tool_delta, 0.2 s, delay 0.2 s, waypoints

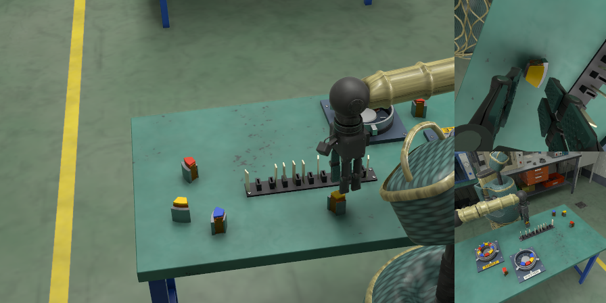R 211 1136 1338, 0 100 -1, -32 1 95, 35. Base. Camera 1234, -4 61 79, 100 6 0

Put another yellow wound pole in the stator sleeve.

R499502530500500501500 B500500500
